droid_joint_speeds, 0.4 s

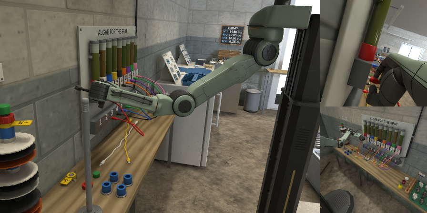R joints -27 51 55 -74 -110 101, 762 89 1022, 33 -51 -80, -12 -86 49, 9, tips 22 36 129, 23 77 130, 8 52 93, -13 48 80. Torso joints 593. Camera 253 1183 1400, 20 -93 -31, -97 -23 5

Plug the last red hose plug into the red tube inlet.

[-0.04, -0.18, 0.39, -0.08, 0.03, -0.16, 0.93, 0.000, 0.000, 0.000, 0.000, 0.000, 0.000, 0.000, 0.000, -0.008, 0.000, 0.000, 0.000, 0.000]
